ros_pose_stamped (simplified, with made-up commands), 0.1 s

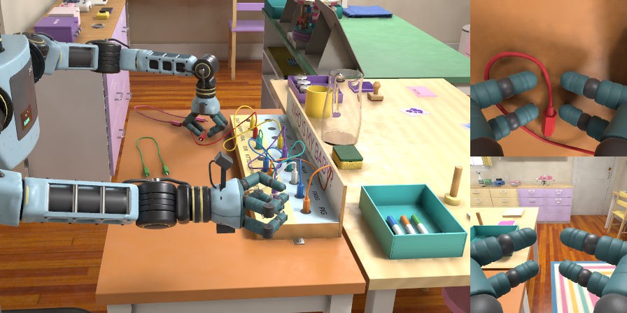R 642 -458 226, 100 0 0, 0 -100 1, 19, tips 19 -18 109, 19 18 109, -19 18 109, -19 -18 109. L 541 370 -6, -1 1 -100, 96 -28 -1, 19, tips 19 17 109, 19 -18 109, -19 -18 109, -19 18 109. Base. Camera 461 -1283 696, 9 90 -42, 100 -9 2
right_pose: {position: {x: 0.6425, y: -0.4580, z: 0.2259}, orientation: {x: 0.706, y: 0.001, z: 0.708, w: 0.003}}
right_gripper: {position: 0.0190}
right_thumb: {thumb_x: 0.0186, thumb_y: -0.0176, thumb_z: 0.1095}
right_index: {index_x: 0.0186, index_y: 0.0176, index_z: 0.1090}
right_middle: {middle_x: -0.0186, middle_y: 0.0178, middle_z: 0.1091}
right_ring: {ring_x: -0.0186, ring_y: -0.0179, ring_z: 0.1091}
left_pose: {position: {x: 0.5413, y: 0.3702, z: -0.0062}, orientation: {x: -0.800, y: -0.600, z: 0.001, w: 0.005}}
left_gripper: {position: 0.0187}
left_thumb: {thumb_x: 0.0186, thumb_y: 0.0173, thumb_z: 0.1093}
left_index: {index_x: 0.0186, index_y: -0.0176, index_z: 0.1093}
left_middle: {middle_x: -0.0186, middle_y: -0.0177, middle_z: 0.1092}
left_ring: {ring_x: -0.0186, ring_y: 0.0179, ring_z: 0.1091}
base: {forward: 0.0000, left: 0.0000, turn_left: 0.000}

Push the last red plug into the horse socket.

right_pose: {position: {x: 0.6424, y: -0.4582, z: 0.2258}, orientation: {x: 0.706, y: 0.001, z: 0.708, w: 0.003}}
right_gripper: {position: 0.0187}
right_index: {index_x: 0.0186, index_y: 0.0174, index_z: 0.1089}
right_middle: {middle_x: -0.0186, middle_y: 0.0180, middle_z: 0.1091}
right_ring: {ring_x: -0.0186, ring_y: -0.0186, ring_z: 0.1094}
left_pose: {position: {x: 0.5425, y: 0.3708, z: -0.0116}, orientation: {x: -0.801, y: -0.599, z: 0.001, w: 0.005}}
left_gripper: {position: 0.0098}
left_thumb: {thumb_x: 0.0186, thumb_y: 0.0123, thumb_z: 0.1093}
left_index: {index_x: 0.0186, index_y: -0.0126, index_z: 0.1093}
left_middle: {middle_x: -0.0186, middle_y: -0.0127, middle_z: 0.1092}
left_ring: {ring_x: -0.0186, ring_y: 0.0129, ring_z: 0.1091}
